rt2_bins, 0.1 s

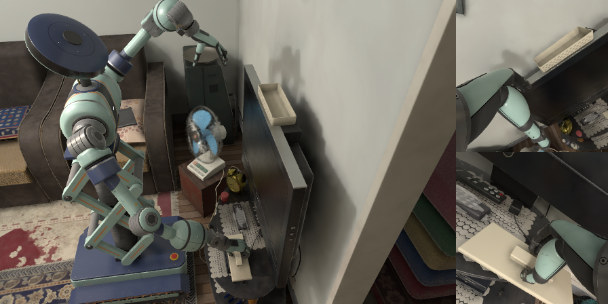R 581 -327 29, 8 6 -99, 100 4 8, 42, tips 15 18 124, 21 75 125, 4 74 126, -12 75 122. L 522 32 811, 0 0 -100, -100 0 0, 96, tips 15 12 123, 21 -106 124, 4 -106 125, -13 -107 122. Camera 415 -1203 1416, 11 75 -65, 99 -15 -1

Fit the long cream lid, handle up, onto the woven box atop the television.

0 128 128 128 128 128 128 167 128 128 128 128 128 128 128 126 128 128 126 128 128 128 128 128 128 128 0 128 128 128 128 128 128 128 128 128 128 128 128
